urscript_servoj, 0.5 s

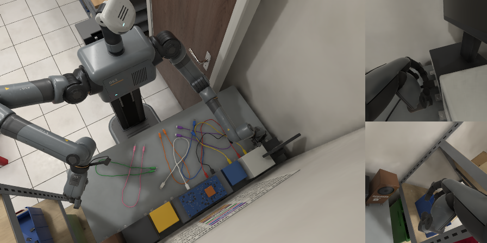R joints 21 121 -15 132 -118 79 -89, 446 -397 333, 12 -30 -95, 69 -66 29, 16, tips 17 24 108, 26 69 109, 6 44 75, -13 40 67. L joints 24 27 -8 62 -11 -74 115, 632 511 37, 38 3 -93, 15 -99 3, 6, tips 17 -30 108, 25 -60 109, 6 -45 64, -14 -43 57. Torso joints 766. Base. Camera 674 -150 1342, -26 25 -93, 53 84 7
servoj([0.3671, 2.1146, -0.2683, 2.3093, -2.0628, 1.3773, -1.5548]) # right
rq_move(213) # right
set_thumb([0.017, 0.024, 0.108]) # right
set_index([0.026, 0.069, 0.109]) # right
set_middle([0.006, 0.044, 0.075]) # right
set_ring([-0.013, 0.040, 0.067]) # right
servoj([0.4120, 0.4719, -0.1380, 1.0773, -0.1899, -1.2865, 2.0125]) # left
rq_move(239) # left
set_thumb([0.017, -0.030, 0.108]) # left
set_index([0.025, -0.060, 0.109]) # left
set_middle([0.006, -0.045, 0.064]) # left
set_ring([-0.014, -0.043, 0.057]) # left
set_torso([0.766])
set_base([0.000, 0.000, 0.0000])

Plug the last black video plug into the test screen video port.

servoj([0.3613, 2.1001, -0.2609, 2.3041, -2.0696, 1.3869, -1.5609]) # right
set_ring([-0.013, 0.040, 0.066]) # right
servoj([0.4368, 0.4678, -0.1460, 1.0413, -0.1904, -1.2735, 2.0185]) # left
rq_move(255) # left
set_thumb([0.024, -0.057, 0.094]) # left
set_index([0.023, -0.034, 0.087]) # left
set_ring([-0.013, -0.043, 0.056]) # left
set_base([0.000, 0.000, 0.0005])
